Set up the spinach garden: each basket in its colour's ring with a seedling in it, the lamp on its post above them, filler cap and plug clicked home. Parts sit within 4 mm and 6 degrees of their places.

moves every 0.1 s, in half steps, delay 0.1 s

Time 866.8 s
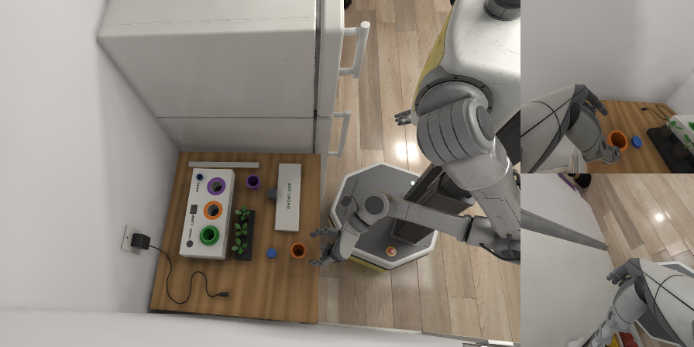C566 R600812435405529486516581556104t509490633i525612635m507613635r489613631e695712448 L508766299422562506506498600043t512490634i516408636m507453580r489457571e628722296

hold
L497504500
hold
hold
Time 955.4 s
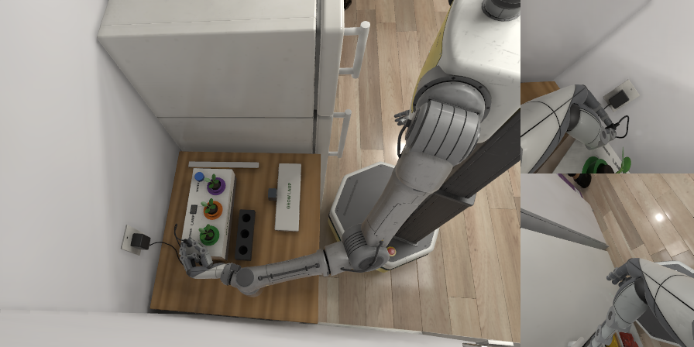C566 R600812435405529486516581556104t509490633i525612635m507613635r489613631e695712448 L411761302446501584584496554000t517461634i517438635m507451568r489453560e541739295

L503510500t503478491
L503510500t503478491
L501508501t503478491
L503510503t503479492
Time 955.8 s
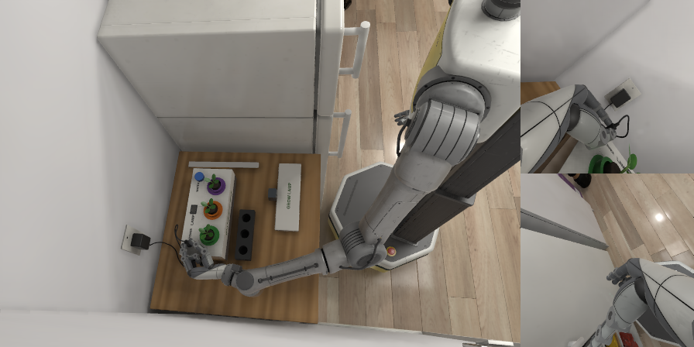C566 R600812435405529486516581556104t509490633i525612635m507613635r489613631e695712448 L411763302446501584584498554000t517461634i517438635m507451568r489453560e540739297

L501510501t503479492
L501510501t503479492
L501510501t502479491
L503508500t503479491
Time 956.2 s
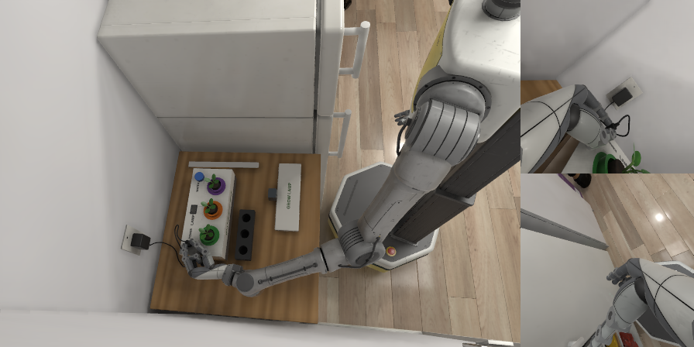C566 R600812435405529486516581556104t509490633i525612635m507613635r489613631e695712448 L411765302446501584584498554000t517461634i518438635m507451568r489453560e539739298

L503508500t503479492
Lt502479492
Lt502479492
Lt503479492
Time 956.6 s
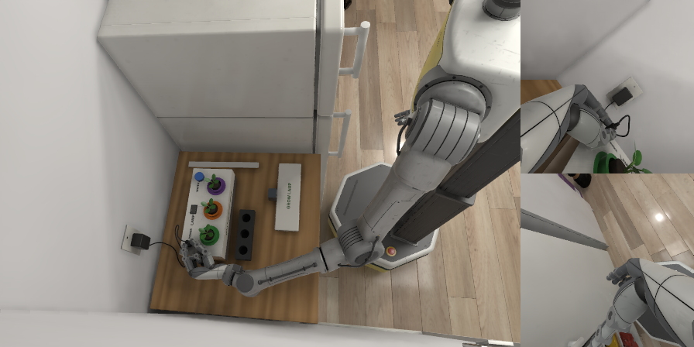C566 R600812435405529486516581556104t509490633i525612635m507613635r489613631e695712448 L411765302446500584584498554000t517461634i518438635m507451568r489453560e538739298

Lt503479492
Lt502484494i502516494
L501504501t501494498i501506498
L501498501497500497500t500501500i500499500
L500488500487500491500
L499476501475500486500t500501500
L499468504469500483500i500500499
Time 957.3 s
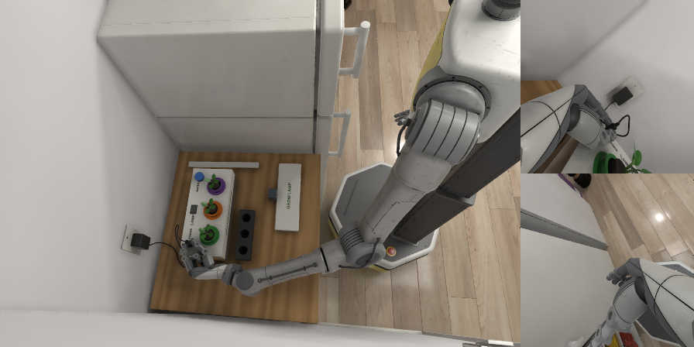C566 R600812435405529486516581556104t509490633i525612635m507613635r489613631e695712448 L411765302446505584584497554003t516463634i518436636m507451568r489453560e540739296

L502466507471500484500t500502500i500497500e518452406
L502474507480500492500t500503500i500496500e508464437
Li499497500m500500502r500501503
L500498503500500500500m500503505r500503506
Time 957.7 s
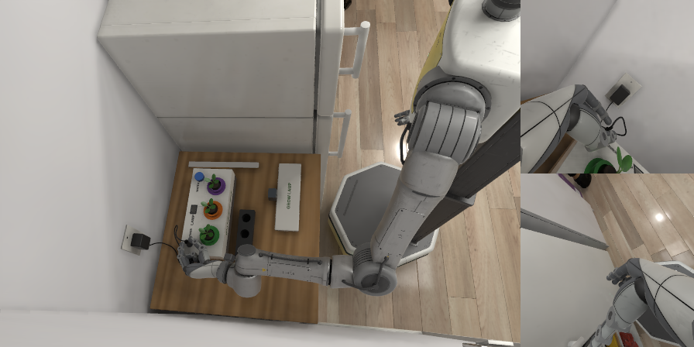C566 R600812435405529486516581556104t509490633i525612635m507613635r489613631e695712448 L411760303448526581584500554006t516465634i518433635m507451568r489453560e544731279

Lt500499500i499501500m500502512r500503511
L501498501t501497500i500504500
hold
Lt500497500i500504500r500500501
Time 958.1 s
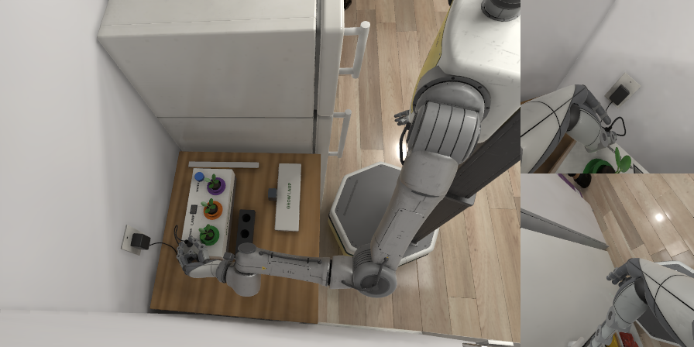C566 R600812435405529486516581556104t509490633i525612635m507613635r489613631e695712448 L411760303448527581584499554005t516465634i517433635m507454578r489456570e544731279

Li500504500
Lt500498500i500504500
Lt500497500i500505500
Li500505500
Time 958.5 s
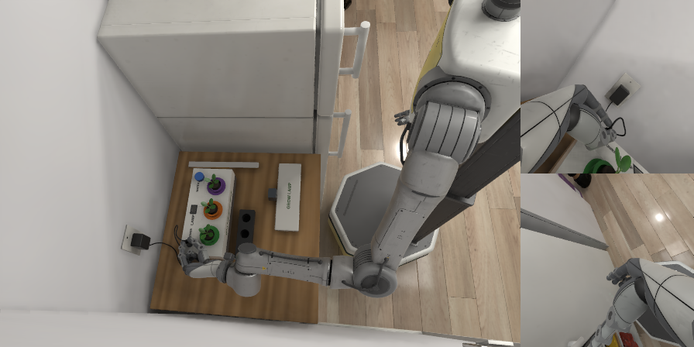C566 R600812435405529486516581556104t509490633i525612635m507613635r489613631e695712448 L411760303448526581584499554000t517462634i517438635m507453580r489456571e544731279

Lt501497501i501505500
Li500500499
Lt501493498i502510497
Lt503477490i505527489m500500497r500500497
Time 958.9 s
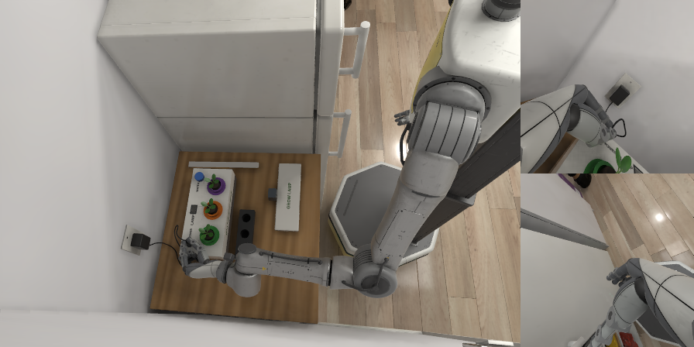C566 R600812435405529486516581556104t509490633i525612635m507613635r489613631e695712448 L411760303448526581584499554000t517460635i518441636m507453580r489456571e544731279

Lt505464481i508540479
Lt504466483i507537479m500500496r500500497
Lt503472487i506531484m500500497r500500497
Lt502477490i505526487m500500497r500500497
